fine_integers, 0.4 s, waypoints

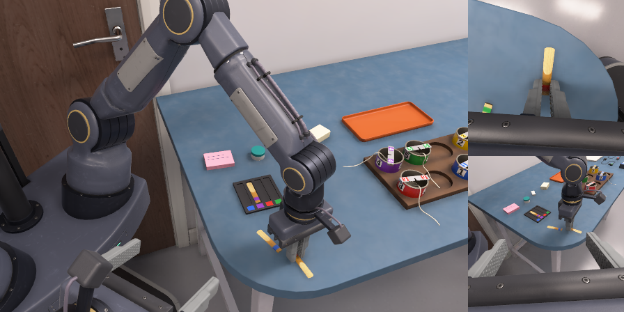R 444 -47 1035, -2 91 -41, 100 3 2, 110. L 531 207 814, 3 -2 -100, -51 -86 0, 11. Camera 652 -242 1466, -38 65 -66, 86 51 0
44410,-4696,103536,-14827,-15381,-9808,11000,53092,20706,81430,30196,-8246,487,1075

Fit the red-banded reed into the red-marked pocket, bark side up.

44389,-4671,103549,-14824,-15391,-9819,11000,51938,21749,83306,27755,-14338,435,795
